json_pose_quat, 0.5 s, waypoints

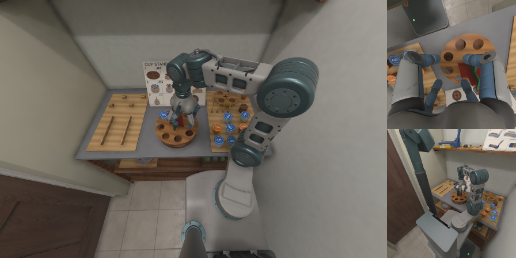R 393 195 235, 1 1 -100, 88 48 2, 74, tips 0 -46 157, 47 0 158, 0 47 157, -47 0 157. Base. Camera 10 162 732, 54 -1 -84, -2 -100 0
{"arm": {"position": [0.393, 0.195, 0.235], "rotation": [0.003, 0.511, 0.860, 0.008], "gripper": 0.074, "thumb": [0.000, -0.046, 0.157], "index": [0.047, 0.000, 0.158], "middle": [0.000, 0.047, 0.157], "ring": [-0.047, 0.000, 0.157]}, "base": [0.000, 0.000, 0.000]}

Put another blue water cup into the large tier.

{"arm": {"position": [0.352, 0.034, 0.140], "rotation": [-0.001, 0.398, 0.917, -0.001], "index": [0.047, 0.000, 0.157]}}
